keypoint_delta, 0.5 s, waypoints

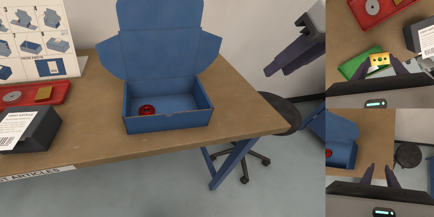R 293 200 329, -6 91 42, 99 0 13, 40. L -570 272 212, -1 100 0, 99 1 -14, 72. Base. Head -6 46. Camera 372, 0 72 69, 100 0 0

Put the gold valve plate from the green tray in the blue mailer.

R500500500501500500501500500 L689470533481500468525502530 B500500500 E499500
